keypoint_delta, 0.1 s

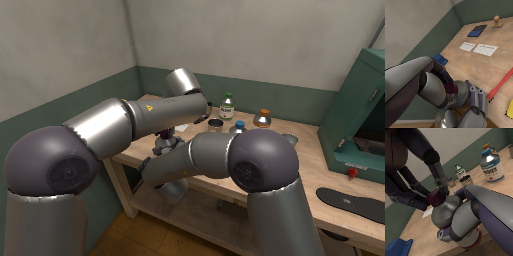R -112 456 513, -64 35 69, 74 0 68, 68, tips 17 8 137, 26 92 138, 6 93 138, -16 96 134. L -100 381 503, -1 100 1, 72 1 -70, 29, tips 18 -28 137, 24 -72 138, 6 -74 138, -13 -67 134. Camera 580, 0 59 81, 100 0 0

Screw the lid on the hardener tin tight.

R500500500511500509489500489t502534495i500482498m500486498r499494499 L500500499478500503525500499t502468489i499518493m500511496r500500500
